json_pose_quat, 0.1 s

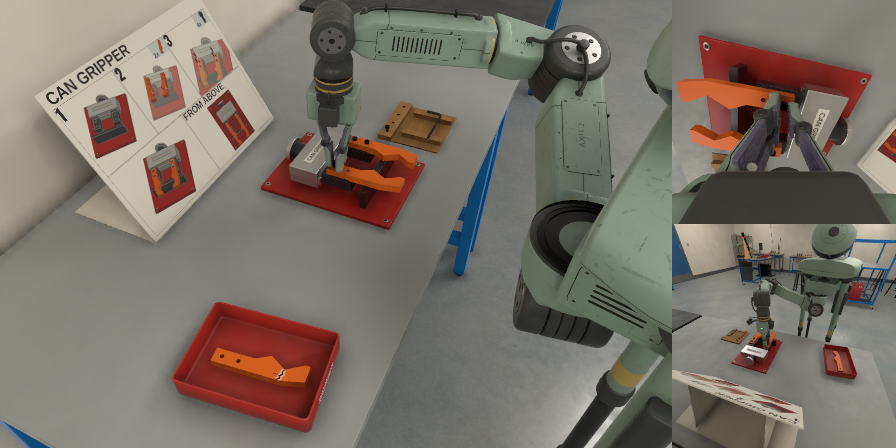R 688 -113 82, 0 0 -100, 91 41 0, 9. Base. Camera 185 507 712, 45 -55 -71, -79 -62 -2
{"arm": {"position": [0.688, -0.113, 0.082], "rotation": [0.001, 0.544, 0.839, 0.001], "gripper": 0.009}, "base": [0.000, 0.000, 0.000]}

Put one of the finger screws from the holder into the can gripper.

{"arm": {"position": [0.684, -0.114, 0.083], "rotation": [0.000, 0.742, 0.670, 0.001], "gripper": 0.006}}
